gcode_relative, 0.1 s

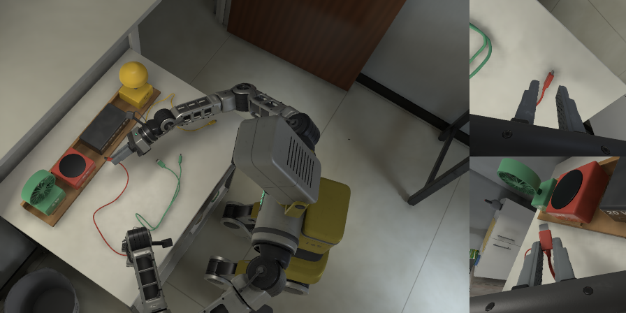R 594 -47 103, 58 74 -35, 42 -64 -65, 15. L 424 217 60, 9 1 -100, -17 99 -1, 25. Base. Camera 214 473 1516, 0 -42 -91, -96 -27 12

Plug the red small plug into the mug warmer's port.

T1 G91 G1 X0.0 Y0.0 Z0.0 A0.0 B0.0 C0.0 S0.0
T2 G91 G1 X-0.6 Y1.0 Z-3.6 A0.0 B-1.0 C-2.2 S24.7
